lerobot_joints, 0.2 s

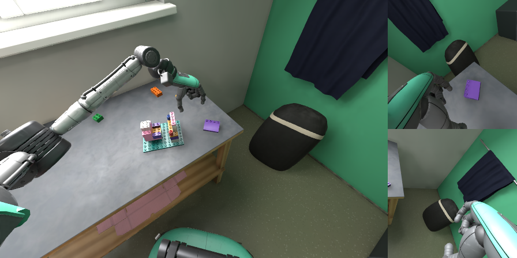R joints 63 113 -17 138 103 -72 41, 380 -298 355, 1 0 -100, 100 0 1, 28, tips 16 17 107, 16 76 108, 7 43 74, -10 40 66, -22 40 59. L joints 61 41 -44 94 76 -71 -16, 570 125 125, -8 -6 -99, -60 80 0, 47, tips 15 -5 125, 15 -91 125, 6 -44 74, -10 -40 66, -21 -39 59. Torso joints 172. Base. Head 12 40. Camera 175 18 506, 59 16 -79, 20 -98 -5
{"right_j1.pos": 62.6, "right_j2.pos": 112.8, "right_j3.pos": -16.9, "right_j4.pos": 138.4, "right_j5.pos": 102.8, "right_j6.pos": -71.5, "right_j7.pos": 40.5, "right_grip.pos": 29, "right_thumb_x.pos": 16.0, "right_thumb_y.pos": 17.2, "right_thumb_z.pos": 106.7, "right_index_x.pos": 16.3, "right_index_y.pos": 76.1, "right_index_z.pos": 107.7, "right_middle_x.pos": 6.6, "right_middle_y.pos": 43.4, "right_middle_z.pos": 74.2, "right_ring_x.pos": -9.7, "right_ring_y.pos": 40.1, "right_ring_z.pos": 66.1, "right_little_x.pos": -21.7, "right_little_y.pos": 39.6, "right_little_z.pos": 59.2, "left_j1.pos": 61.1, "left_j2.pos": 41.0, "left_j3.pos": -44.0, "left_j4.pos": 93.8, "left_j5.pos": 75.6, "left_j6.pos": -71.5, "left_j7.pos": -15.8, "left_grip.pos": 49, "left_thumb_x.pos": 15.0, "left_thumb_y.pos": -4.7, "left_thumb_z.pos": 124.7, "left_index_x.pos": 15.1, "left_index_y.pos": -90.7, "left_index_z.pos": 125.4, "left_middle_x.pos": 6.4, "left_middle_y.pos": -43.6, "left_middle_z.pos": 73.6, "left_ring_x.pos": -10.2, "left_ring_y.pos": -40.1, "left_ring_z.pos": 65.6, "left_little_x.pos": -21.3, "left_little_y.pos": -39.0, "left_little_z.pos": 58.9, "t1.pos": 171.8, "forward.pos": 0.0, "left.pos": 0.0, "turn_left.pos": 0.0, "pan.pos": 12.0, "tilt.pos": 39.9}

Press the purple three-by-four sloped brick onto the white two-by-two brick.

{"right_j1.pos": 62.6, "right_j2.pos": 112.8, "right_j3.pos": -17.0, "right_j4.pos": 138.3, "right_j5.pos": 102.9, "right_j6.pos": -71.5, "right_j7.pos": 40.5, "right_grip.pos": 29, "right_thumb_x.pos": 15.3, "right_thumb_y.pos": 16.7, "right_thumb_z.pos": 106.7, "right_index_x.pos": 16.3, "right_index_y.pos": 75.7, "right_index_z.pos": 107.7, "right_middle_x.pos": 6.6, "right_middle_y.pos": 43.1, "right_middle_z.pos": 73.6, "right_ring_x.pos": -9.7, "right_ring_y.pos": 40.1, "right_ring_z.pos": 65.9, "right_little_x.pos": -21.5, "right_little_y.pos": 39.6, "right_little_z.pos": 59.2, "left_j1.pos": 64.2, "left_j2.pos": 34.3, "left_j3.pos": -46.7, "left_j4.pos": 85.6, "left_j5.pos": 79.0, "left_j6.pos": -74.1, "left_j7.pos": -31.5, "left_grip.pos": 53, "left_thumb_x.pos": 15.1, "left_thumb_y.pos": -1.6, "left_thumb_z.pos": 124.5, "left_index_x.pos": 15.1, "left_index_y.pos": -92.8, "left_index_z.pos": 125.2, "left_middle_x.pos": 6.9, "left_middle_y.pos": -43.7, "left_middle_z.pos": 74.3, "left_ring_x.pos": -10.2, "left_ring_y.pos": -39.6, "left_ring_z.pos": 66.2, "left_little_x.pos": -20.8, "left_little_y.pos": -38.6, "left_little_z.pos": 58.8, "t1.pos": 171.8, "forward.pos": -0.1, "left.pos": 0.0, "turn_left.pos": 0.0, "pan.pos": 12.0, "tilt.pos": 39.9}
